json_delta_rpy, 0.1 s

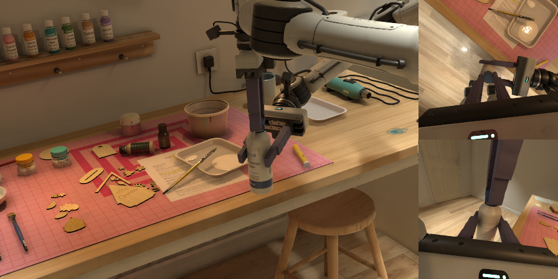R 465 -108 143, 19 95 -26, 98 -19 0, 51. L 460 -129 219, 0 0 -100, 4 -100 0, 29. Camera 175 971 678, 31 -86 -40, -95 -30 -9

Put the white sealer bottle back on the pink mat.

{"right": {"grip": 0.35}, "left": {"position": {"x": -0.1, "y": -0.2, "z": 0.9}, "rotation": {"roll": 0.0, "pitch": -0.1, "yaw": -0.7}, "grip": 0.18}}
